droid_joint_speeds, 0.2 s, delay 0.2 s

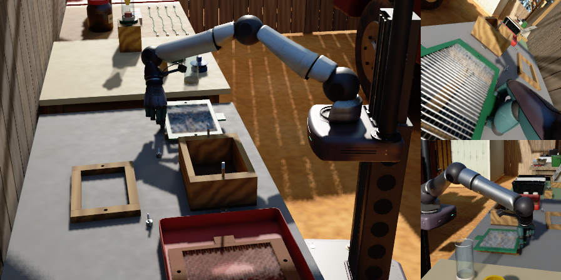R joints 24 66 22 45 14 87 -116, 648 -69 18, 0 0 -100, -20 98 0, 13, tips 15 26 122, 16 64 123, 6 46 77, -10 41 57, -21 41 52. Torso joints 600. Base. Camera 399 1802 870, 4 -90 -44, -100 -4 0

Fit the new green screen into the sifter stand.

[-0.03, -0.26, 0.06, 0.14, 0.07, 0.07, 0.15, 1.00, 0.000, 0.000, 0.000, 0.000, 0.000, 0.000, 0.000, 0.000, 0.000, 0.000, 0.000, 0.000, 0.000, 0.000, 0.000, 0.000, 0.000, 0.000, 0.00]
